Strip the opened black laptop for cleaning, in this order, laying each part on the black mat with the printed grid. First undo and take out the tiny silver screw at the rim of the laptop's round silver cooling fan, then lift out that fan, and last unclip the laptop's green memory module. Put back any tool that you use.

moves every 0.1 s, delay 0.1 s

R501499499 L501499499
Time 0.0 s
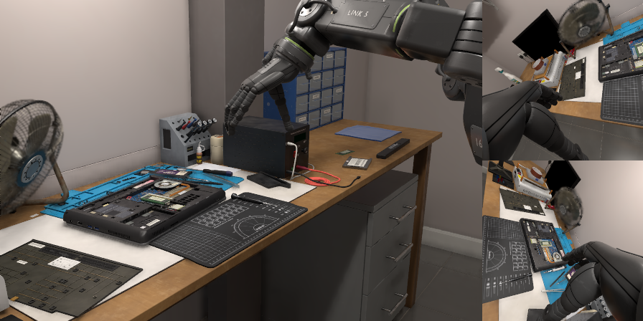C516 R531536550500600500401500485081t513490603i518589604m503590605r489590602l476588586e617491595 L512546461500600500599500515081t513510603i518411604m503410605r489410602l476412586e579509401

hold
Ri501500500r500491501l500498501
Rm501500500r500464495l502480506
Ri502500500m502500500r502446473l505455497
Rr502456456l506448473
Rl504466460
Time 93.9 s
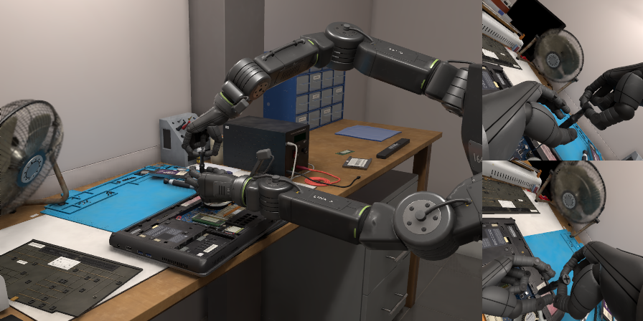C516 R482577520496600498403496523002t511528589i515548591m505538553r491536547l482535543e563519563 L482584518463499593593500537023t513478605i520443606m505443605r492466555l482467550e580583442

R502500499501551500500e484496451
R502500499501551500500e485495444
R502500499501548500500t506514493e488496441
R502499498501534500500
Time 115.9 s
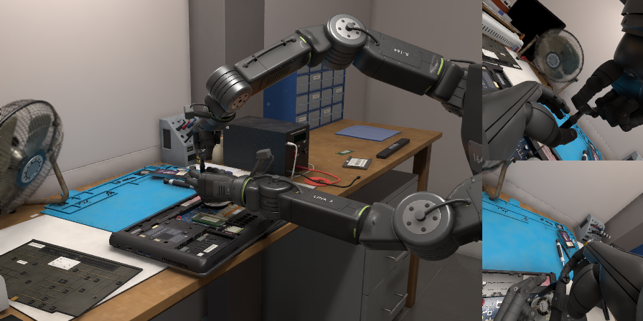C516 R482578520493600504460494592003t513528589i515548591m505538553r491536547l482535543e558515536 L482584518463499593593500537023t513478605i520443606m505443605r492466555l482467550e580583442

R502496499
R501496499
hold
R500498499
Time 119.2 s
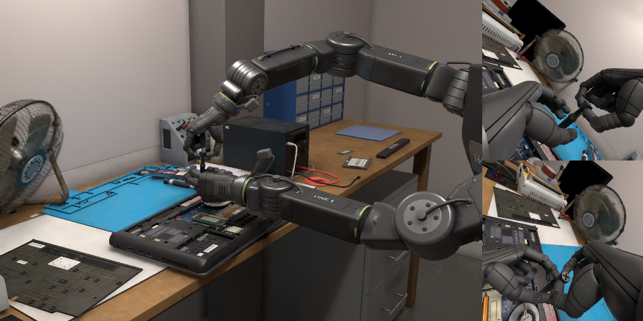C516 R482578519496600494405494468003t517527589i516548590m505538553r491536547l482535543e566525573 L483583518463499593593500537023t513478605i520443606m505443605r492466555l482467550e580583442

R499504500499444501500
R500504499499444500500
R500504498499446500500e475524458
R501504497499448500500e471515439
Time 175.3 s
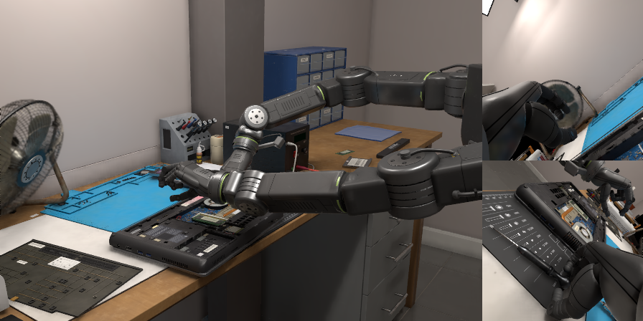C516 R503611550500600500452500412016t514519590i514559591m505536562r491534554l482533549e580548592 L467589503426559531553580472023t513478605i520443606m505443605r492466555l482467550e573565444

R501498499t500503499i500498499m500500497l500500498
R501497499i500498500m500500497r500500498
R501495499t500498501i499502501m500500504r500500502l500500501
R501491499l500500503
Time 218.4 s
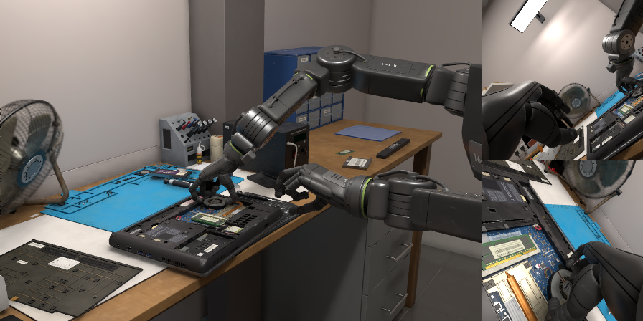C516 R488604521501600500401501515033t513508592i512571593m506536562r492534555l482533550e562534568 L524575449435564540554577466023t513478605i520443606m505443605r492466555l482467550e608552363

R503501500i500501501
Ri500501501
R502502500i500501501
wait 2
Rt501504498i501495498
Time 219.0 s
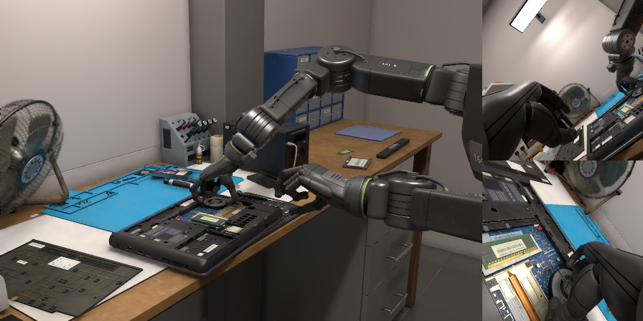C516 R489604520501600500401501515033t513508592i512571593m506536562r492534555l482533550e562534568 L524575449435564540554577466023t513478605i520443606m505443605r492466555l482467550e608552363

R501503500t500503500i500497500l500500499
Rt500506499i501494499m500500498r500500498l500500498
Rt500506499i501494499m500500497
Rr500500497l500500498
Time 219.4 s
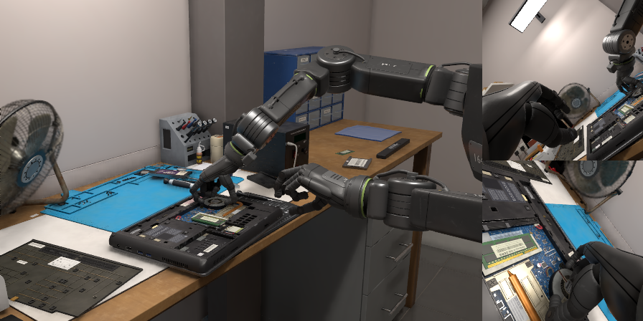C516 R489605520501600500401501516029t513511591i513569592m506537561r492534554l482533549e562534568 L524575449435564540554577466023t513478605i520443606m505443605r492466555l482467550e608552363

Rt500507499i501493498m500500497l501500498
Rt500508499i501491498m500500497r500500498
Rr500500498l501500498
Rm500500497r500500498l500500498
hold
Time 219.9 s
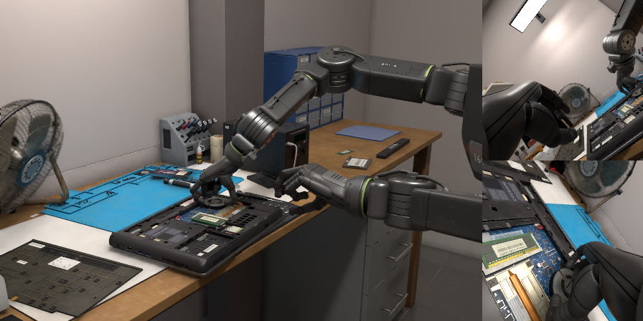C516 R489605520501600500401501516028t513511591i513568592m506537557r492534551l483533546e562534568 L524575449435564540554577466023t513478605i520443606m505443605r492466555l482467550e608552363

Rm500500497r500500498l500500498
hold
hold
Rm500501499r500501499l500501499
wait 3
R500500501r499501499l500501499
R500499501
R500498501
hold
R500497500
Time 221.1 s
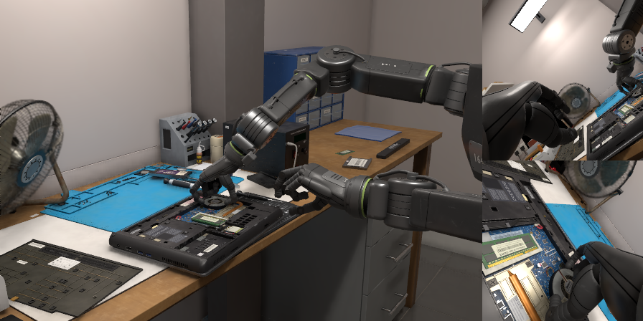C516 R489605520502600500401502515029t513511591i513568592m506538553r491535547l482535543e562534568 L524575449435564540555577466023t513478605i520443606m505443605r492466555l482467550e608552363

R500496500
hold
R501496501t500507498i500495499r500501499
R501497501t500497500i499504501m500499509r500499508l501498507
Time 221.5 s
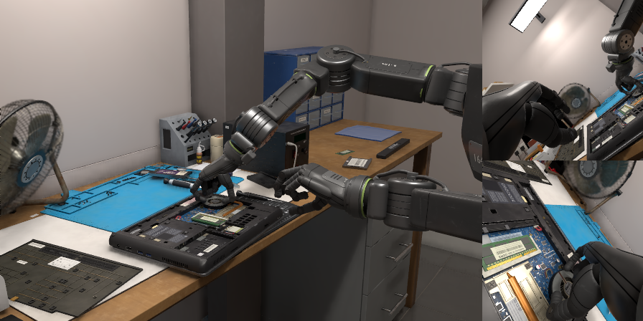C516 R488604520501600500401501515019t513517590i514561590m506538553r491535547l482535543e562533568 L524575449435564540554577466023t513478605i520443606m505443605r492466555l482467550e608552363

R501497500i499506501
hold
R501498500r500500502
Rr500500501l500500501
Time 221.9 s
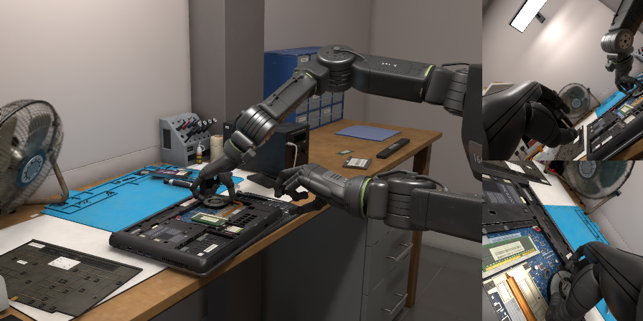C516 R488603520501600500401501515026t513513591i513566591m506536562r491534555l482533550e562533568 L524575449435564540554577466023t513478605i520443606m505443605r492466555l482467550e608552363

Ri500501500
R502500500500501500500t499495502i499505502
R503499501500503500500
R503499501500504500500
Ri500501500
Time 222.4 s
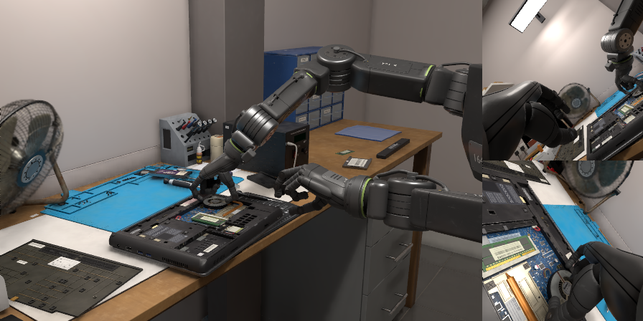C516 R489603521502600500402502517032t513508593i512570593m506537562r491534556l482533550e562533568 L524575449435564540555577466023t513478605i520443606m505443605r492466555l482467550e608552363

hold
hold
R501501500
R502502500
R502504500
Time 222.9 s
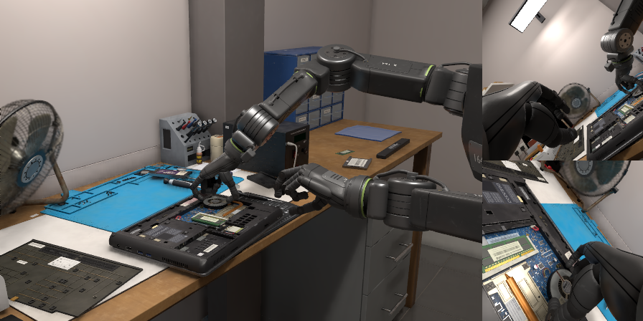C516 R489603521502600500402502519033t512508593i512571593m506537562r491534556l482533550e562533568 L524575449435564540554577466023t513478605i520443606m505443605r492466555l482467550e608552363

R502504500
R502503500
R502503500
hold
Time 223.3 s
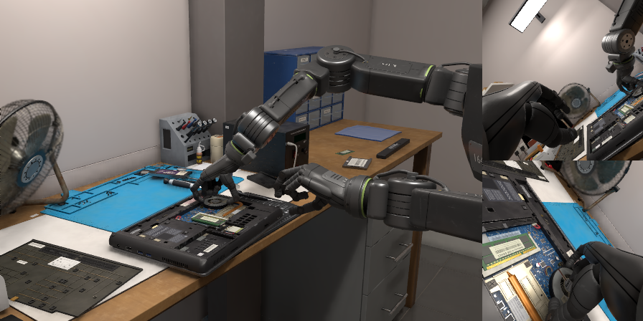C516 R489604521502600500402502519033t512508593i512571593m506537562r491534556l482533550e562534568 L524575449435564540554577466023t513478605i520443606m505443605r492466555l482467550e608552363

Rt501499500
R501502500
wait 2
R500502500t501503499
R500502501t501502500i500498500
Rt501505500i501495499m500500499r500500498l500500498
Rm500500497
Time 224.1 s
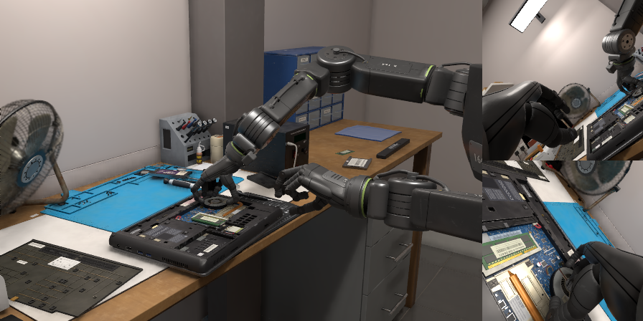C516 R489604521502600500402502519031t513510591i513571593m506537562r491534556l482533550e562534568 L524575449435564540554577466023t513478605i520443606m505443605r492466555l482467550e608552363

Rt500504500i500494499r500500497
Rt501505499i501493498m500500497l501500498
Ri501492498m500500497r500500498
Rt501506499i501491498r500500498l501500498
Rm500500497r500500498l500500498
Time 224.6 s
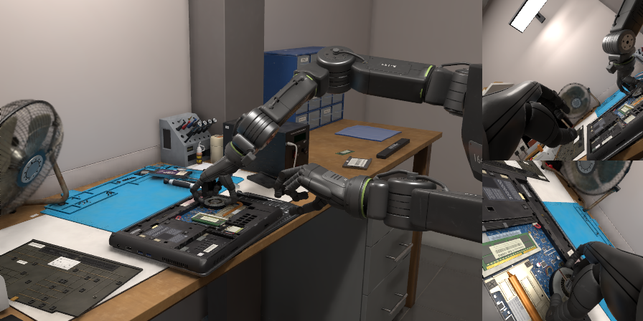C516 R489605521501600500402502519028t513512591i513569592m506537558r491534552l483533547e562534568 L524575449435564540554577466023t513478605i520443606m505443605r492466555l482467550e608552363

Rt500506499r500500498
Rm500500498r500500498l500500498
hold
Rm500501498r500501498l500501498
hold
R501500500
R501499500
Rm500500499r500501499l500501499
R501498500
hold
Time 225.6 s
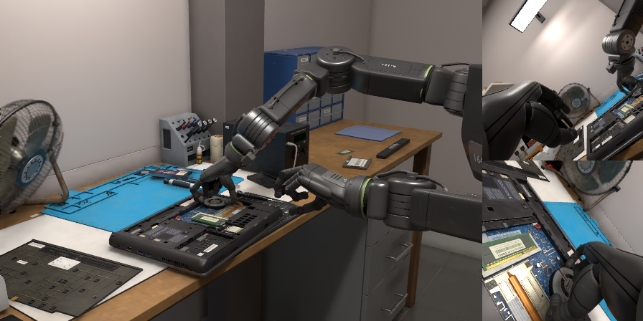C516 R489605521502600500402502519029t513512591i513569592m506538553r492535547l482535543e561534568 L524575449435564540555577466023t513478605i520443606m505443605r492466555l482467550e608552363

R501497500
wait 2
R502497501
R502498501t500507498i501492498
hold
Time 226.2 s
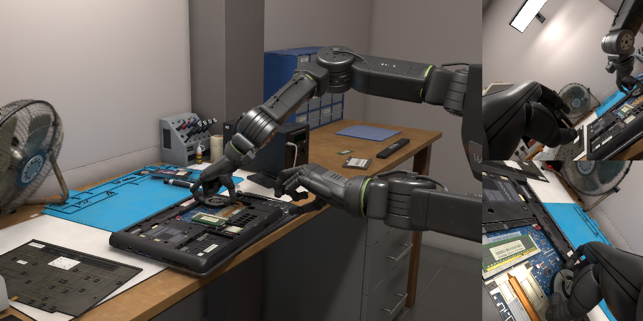C516 R489604520502600500402502519027t514513591i513567592m506538552r492536547l482535543e562534568 L524575449435564540554577466023t513478605i520443606m505443605r492466555l482467550e608552363

hold
R501499500t499496501i499504501m500499510r500498508l501498507
R500499499
Rt500494501
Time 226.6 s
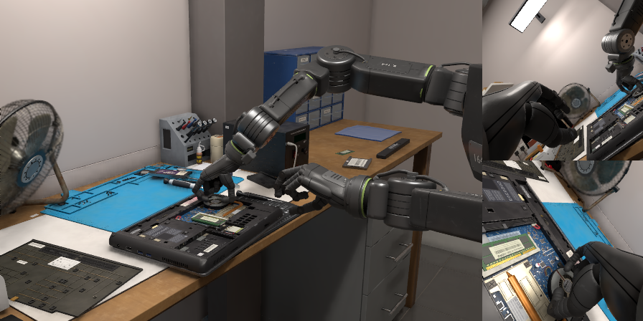C516 R489604521502600500402502519018t513519589i514561590m506537554r492535549l482534544e562534568 L524575449435564540554577466023t513478605i520443606m505443605r492466555l482467550e608552363

R500499499r500500502l500500502
Rr500500501l500500501
R501499500
R501493501500503501500
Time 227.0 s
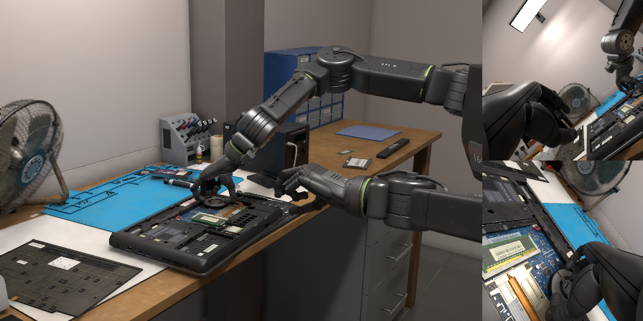C516 R489604520502600500402502519026t513513590i513566591m506537562r492534555l482533550e561534568 L524575449435564540554577466023t513478605i520443606m505443605r492466555l482467550e608552363

R500484501501507502500
R500481501502512503500
R499485501502516503500
R499491501502519504500
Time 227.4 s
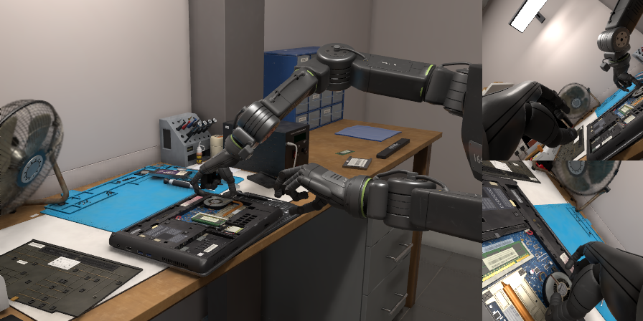C516 R489600521499600501404499527026t513513590i513566591m506537562r492534556l482533550e561532567 L524575449435564540554577466023t513478605i520443606m505443605r492466555l482467550e608552363

R499495502503520504500
R499496501503520504500
R499496501503520504500e492498480
R499496501503520505500e492494477
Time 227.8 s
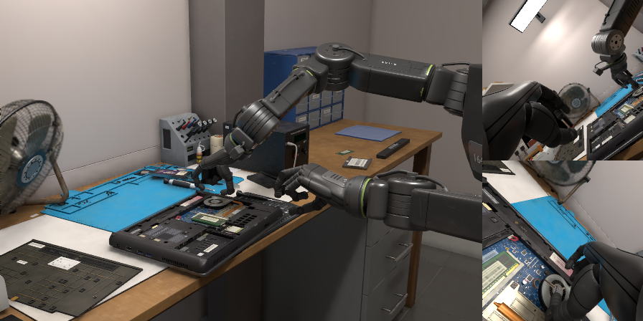C516 R488598521496600504413494548026t513513590i513566591m506537562r492534556l482533550e560532563 L524575449435564540555577466023t513478605i520443606m505443605r492466555l482467550e608552363

R498496501503520505500e492492474
R498496501503520505500e493490472
R498496501503520504500e493491470
R499497501502515503500e495493476
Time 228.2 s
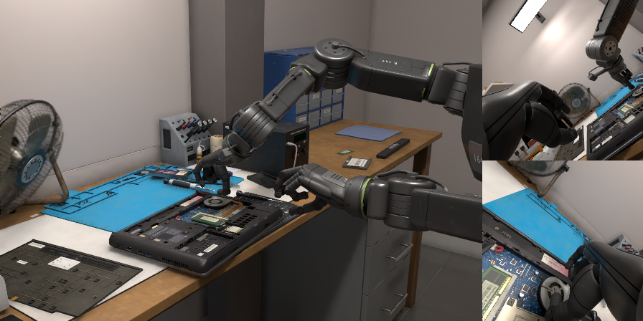C516 R487597522492599508426488567026t513513590i513566591m506537562r492534556l482533550e557529556 L524575449435564540555577466023t513478605i520443606m505443605r492466555l482467550e608552363

R500497501501509502500
hold
hold
hold
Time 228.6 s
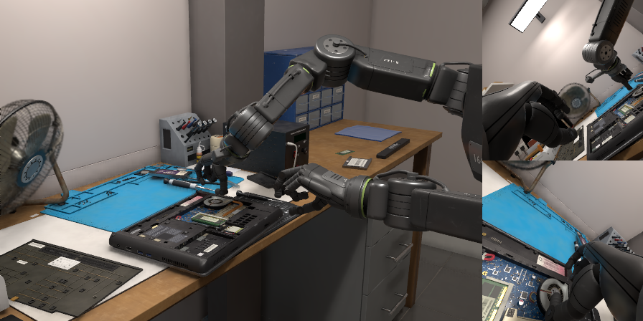C516 R486596522490599510434486574026t513513590i513566591m506537562r492534556l482533550e556527550 L524575449435564540554577466023t513478605i520443606m505443605r492466555l482467550e608552363

hold
Rt500499502i500501503m499500502
Rt501495508i501507509m499501512
Rt502488513i503518512m498515532
Rt499481511i506520509m500542539
Rt498482505i505513504m501549529
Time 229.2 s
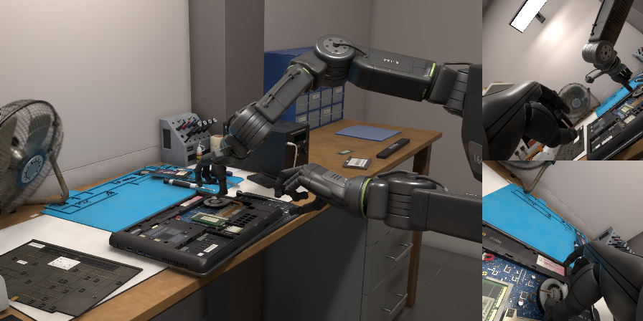C516 R486596522490599510434486574044t515505601i514580603m504542585r492534556l482533550e556527550 L524575449435564540554577466023t513478605i520443606m505443605r492466555l482467550e608552363

Rt499489500i504502501m502540511
Rt499495499i502500501m501517501
Ri501501500m500507500
hold
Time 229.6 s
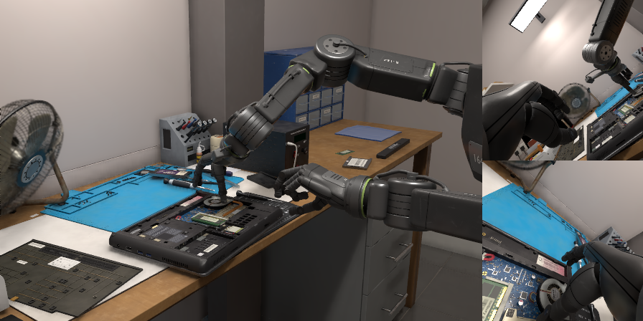C516 R486596522490599510434486574081t512489603i520589604m505589605r492534556l482533550e556527550 L524575449435564540554577466023t513478605i520443606m505443605r492466555l482467550e608552363

Rt500501500i500498500m500499500
Rt500506501i500490501m500492500
Rt500509501i500488501m500489500
Rt500508501i500494500m500490500
Rt500506500i500496500m500495500
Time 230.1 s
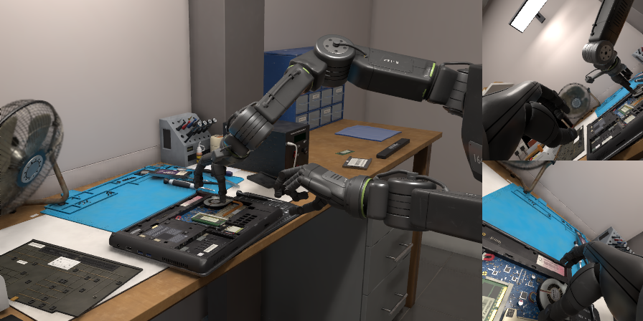C516 R486596522490599510434486574071t513496604i520578605m505581605r492534556l482533550e556527550 L524575449435564540554577466023t513478605i520443606m505443605r492466555l482467550e608552363

Rt500502500i500499500m500500499
Rt500508501i500496501m500497500r500500499l500500499
Rt500502500i501500500m500499500r500501500l500500501
Rr500501500l500500501
Ri500501499r500500501l500500501
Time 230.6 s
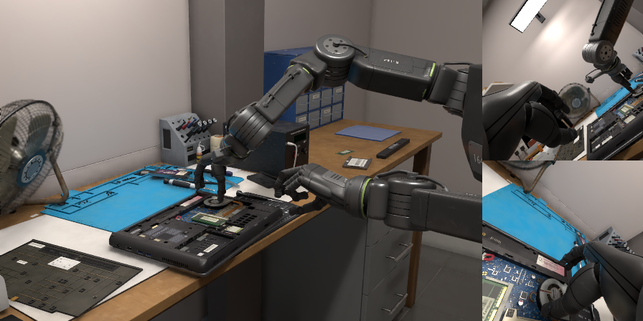C516 R486596522490599510434486574060t513504605i520575606m505576605r492534555l482533550e556527550 L524575449435564540554577466023t513478605i520443606m505443605r492466555l482467550e608552363

hold
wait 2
R500506500501500500500r500500499
R499511500
R499514500501500501500
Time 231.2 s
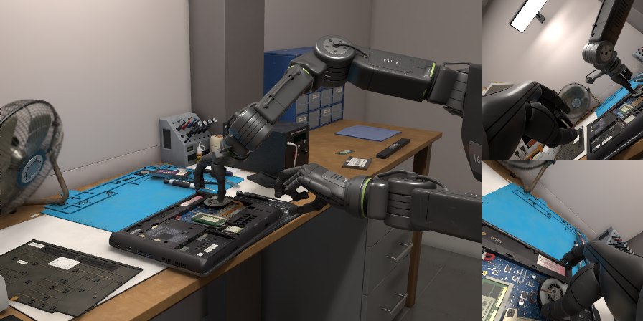C516 R486597522490599511434485574062t513502604i520576605m505576605r492534556l482533551e556527550 L524575449435564540554577466023t513478605i520443606m505443605r492466555l482467550e608552363

R500512501
R501509501
R502506501
R502504502
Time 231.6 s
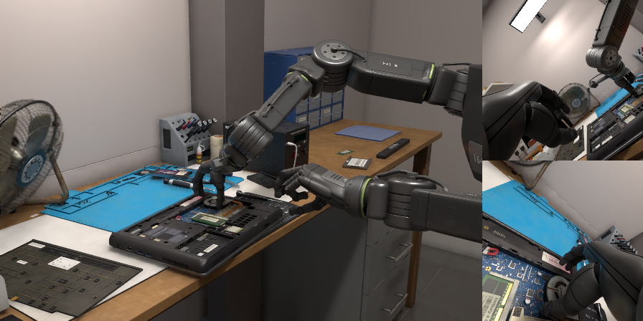C516 R486601522490599512434484574059t513504604i520576605m505576605r492534555l482533551e556530549 L524575449435564540554577466023t513478605i520443606m505443605r492466555l482467550e608552363

R502502502t499497500
R502500503t499496500
R503500504500500500500t498496500
R503500504t498495500
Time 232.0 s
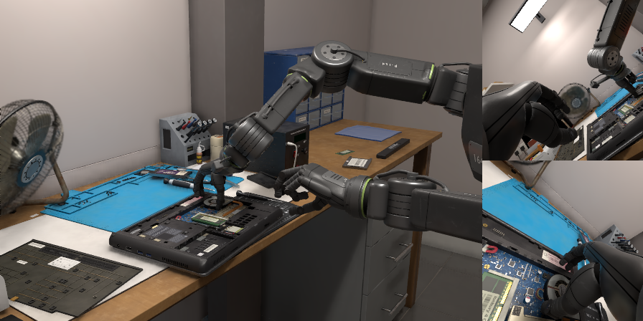C516 R486602523490599511435485574060t515504605i520576605m505576605r492534555l482533551e556530549 L524575449435564540554577466023t513478605i520443606m505443605r492466555l482467550e608552363

R502500504t497496499
R502500503t496496499
Rt495496499
hold
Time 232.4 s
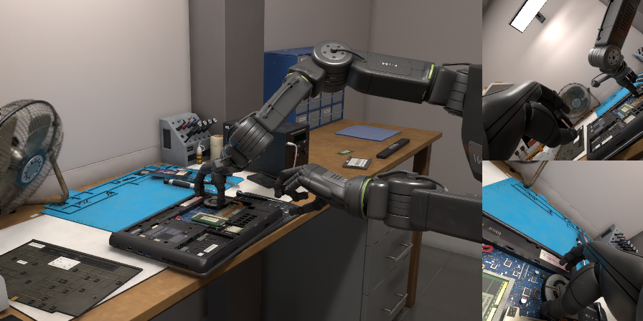C516 R486602524490599511435485574061t515503605i520576605m505576605r492534555l482533551e556530550 L524575449435564540555577466023t513478605i520443606m505443605r492466555l482467550e608552363

Rt494496499
hold
Rt493496499
R500500501
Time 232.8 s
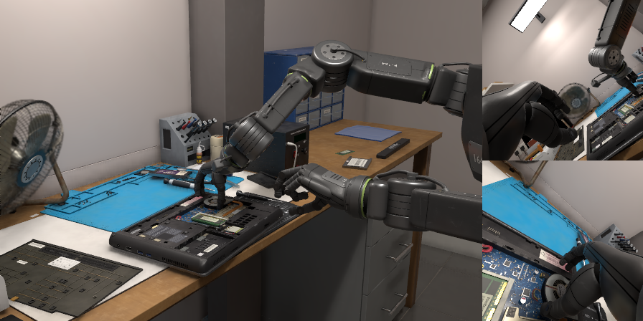C516 R486602524490599511435485574061t514502604i520576605m505576605r492534555l482533551e556530550 L524575449435564540555577466023t513478605i520443606m505443605r492466555l482467550e608552363

R498501502
R498501502t494496499
hold
R500500502498500500500t495499500
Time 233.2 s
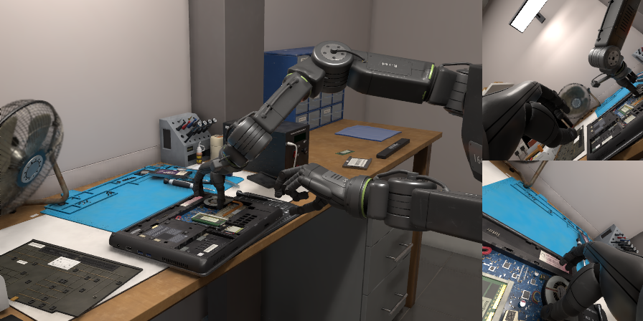C516 R485602524490599511435485574064t512500604i520576605m505576605r492534555l482533551e556531550 L524575449435564540554577466023t513478605i520443606m505443605r492466555l482467550e608552363

R501499502495501501500
R502498503491502503500t496500500
R502497503490502504500t497501500
R502496503489502504500
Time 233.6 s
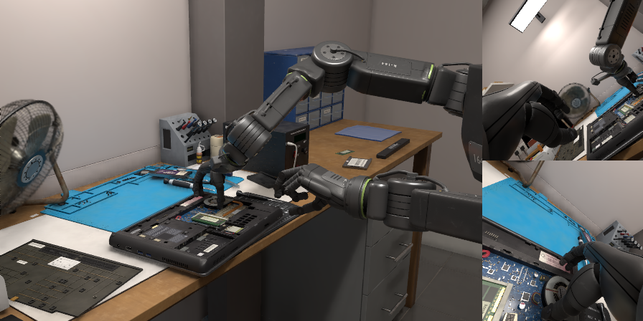C516 R485602524489599505436489576064t511499604i520576605m505576605r492534555l482533551e556531552 L524575449435564540555577466023t513478605i520443606m505443605r492466555l482467550e608552363

R502496503489502503500t498502500
R502497504488502503500t498503500e505498515
R502498504488502503500t499503500
R502498503490501503500t499504500
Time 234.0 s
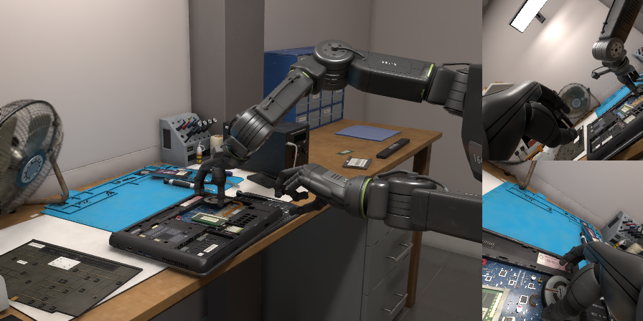C516 R486601525485599493438496579064t510499604i520576605m505576605r492534555l482533551e558530558 L524575449435564540554577466023t513478605i520443606m505443605r492466555l482467550e608552363

Rt500504500
Rt500505500
R501499501499500500500
Rt500505500
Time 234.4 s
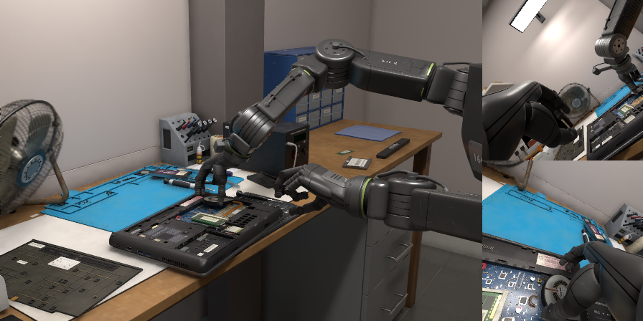C516 R486601525483598486439501579064t511500604i520576605m505576605r492534555l482533551e559530561 L524575449435564540554577466023t513478605i520443606m505443605r492466555l482467550e608552363

R501499501
Rt500505501
R501498502496500502500t500505501
R501498503493499503500t500506501
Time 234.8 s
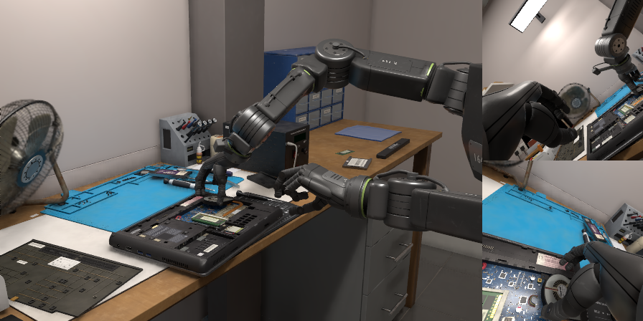C516 R486601525483598486439501579063t512501604i520576605m505576605r492534555l482533551e559530561 L524575449435564540554577466023t513478605i520443606m505443605r492466555l482467550e608552363

R501497504490498504500
R502497504489498505500
R501497504488498505500
R501497504488498506500t499506500
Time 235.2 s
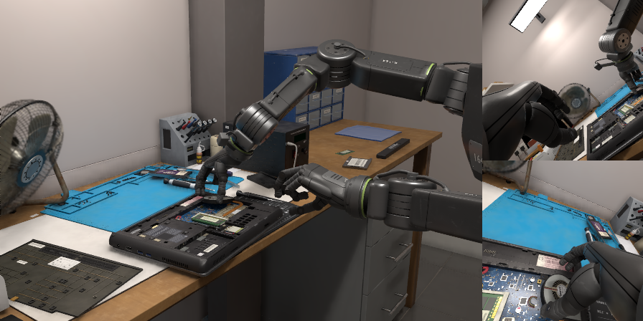C516 R486600525479595475437507578062t513501605i520576605m505576605r492534555l482533551e561530566 L524575449435564540554577466023t513478605i520443606m505443605r492466555l482467550e608552363

R501497504488498505500
R502498504489498505500
R502498503492498504500
R501499502
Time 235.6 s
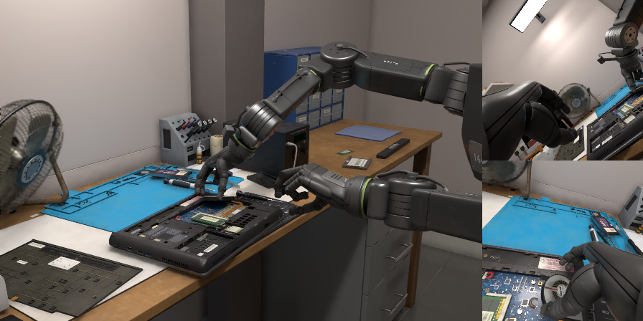C516 R486599525475589462435514575062t514502604i520576605m505576605r492534555l482533551e564532573 L524575449435564540554577466023t513478605i520443606m505443605r492466555l482467550e608552363

Rt498506500
R500500501499500500500
Rt497506500
R501500502
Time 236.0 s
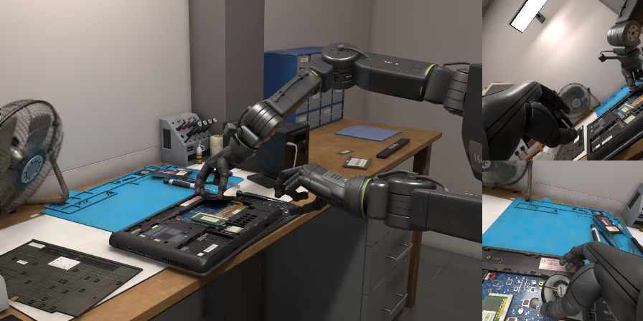C516 R486599525474588460435515574061t514502604i520576605m505576605r492534555l482533551e566533575 L524575449435564540554577466023t513478605i520443606m505443605r492466555l482467550e608552363

R501499502500499498500
R500499502501498494500
R498498502503497490500t497505500
R498498501503496488500
